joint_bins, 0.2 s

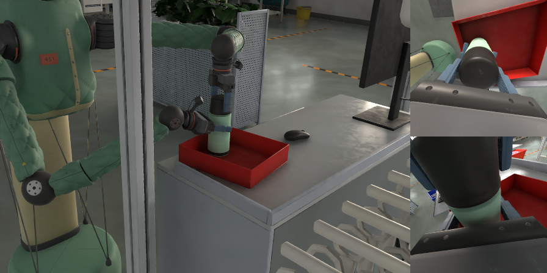R joints 37 3 -53 103 -137 44 -7, 693 351 112, 32 91 -26, 95 -33 1, 77. L joints 81 62 -75 116 -91 98 -52, 688 337 192, -1 0 -100, 96 -26 -1, 77. Torso joints 713. Camera 1732 -757 726, -65 64 -40, 69 72 3

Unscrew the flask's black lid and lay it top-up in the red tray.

128 128 128 128 128 129 128 156 128 128 129 128 128 129 212 155 127
